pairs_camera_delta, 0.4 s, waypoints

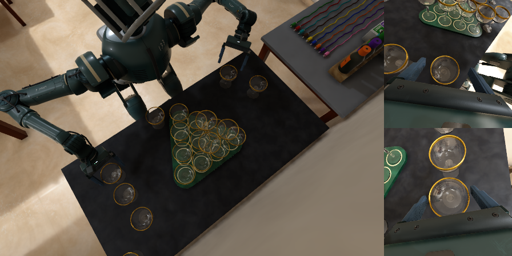R -343 194 927, 41 64 65, -69 68 -24, 104. L 188 -308 1047, -28 85 45, -92 -37 12, 104. Base. Camera 1044, 1 -33 -94

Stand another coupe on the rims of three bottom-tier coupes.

R: position x=+0 y=+0 z=+1 rotation rx=+0.0 ry=-0.2 rz=-0.5 grip=-22 | L: position x=+0 y=+0 z=+0 | base forward=+0 left=+0 turn_left=+0.0
